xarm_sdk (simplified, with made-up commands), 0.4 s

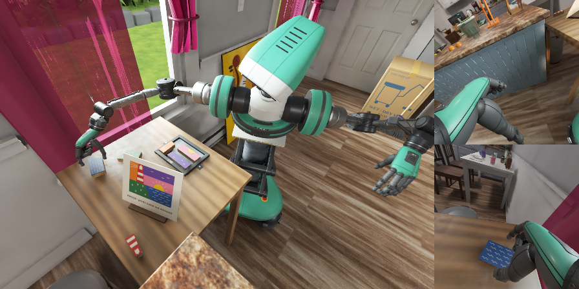R 484 -669 854, 28 23 -93, 71 -70 5, 48, tips 15 4 124, 15 89 125, 7 44 74, -10 40 66, -22 39 60. L 325 433 953, -5 -21 -98, -97 24 0, 96, tips 15 12 123, 21 -106 124, 4 -106 125, -13 -107 122, -28 -104 102. Base. Camera 903 -26 1532, -69 -17 -70, -26 96 3
right.set_servo_cartesian([484.2, -669.4, 853.6, 177.2, -20.9, 46.7])
right.set_gripper_position(421)
right.move_thumb(14.8, 4.2, 124.2)
right.move_index(14.6, 89.4, 125.4)
right.move_middle(6.5, 44.0, 73.6)
right.move_ring(-9.9, 39.9, 66.3)
right.move_little(-21.6, 38.7, 59.8)
left.set_servo_cartesian([325.2, 433.4, 952.5, -179.9, -12.2, -104.0])
left.set_gripper_position(850)
left.move_thumb(15.0, 12.0, 123.1)
left.move_index(21.1, -105.7, 124.2)
left.move_middle(4.0, -106.2, 125.3)
left.move_ring(-12.6, -106.9, 121.5)
left.move_little(-28.1, -104.4, 102.2)
base.move(0.0, 0.0, 0.0)

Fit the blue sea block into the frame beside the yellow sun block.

right.set_servo_cartesian([483.6, -668.3, 824.4, 177.8, -20.9, 46.5])
right.move_thumb(14.8, 3.8, 124.2)
right.move_index(14.7, 89.6, 125.4)
right.move_middle(5.8, 44.1, 73.3)
right.move_ring(-10.2, 40.0, 66.1)
right.move_little(-21.3, 38.6, 59.8)
left.set_servo_cartesian([325.6, 433.4, 952.5, -180.0, -12.2, -104.0])
left.move_thumb(15.0, 11.9, 123.1)
base.move(0.0, -0.1, 0.0)
